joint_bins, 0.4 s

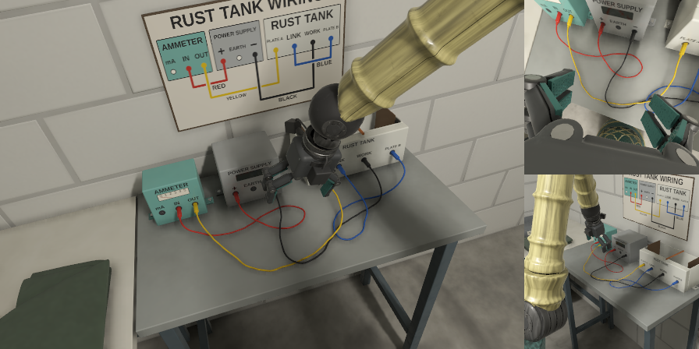R joints 164 3 22 124 -27 -21 62, 642 -37 1001, 38 12 -92, -28 -93 -24, 112. Torso joints 499. Camera 202 278 1503, 67 -37 -64, -56 -82 -11

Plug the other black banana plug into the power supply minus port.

done
